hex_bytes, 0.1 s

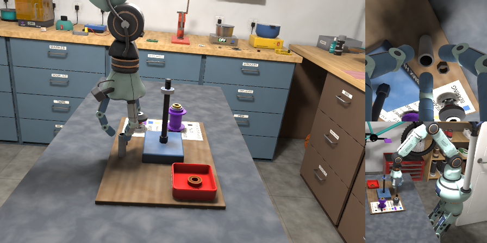R -112 334 682, -1 100 0, -56 0 83, 32, tips 0 -24 147, 21 12 147, -21 12 146. Base. Camera 1271, 4 40 92, 100 -9 0

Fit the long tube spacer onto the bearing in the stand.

7F67FF809800800800D78800800800800800800800800800800800800
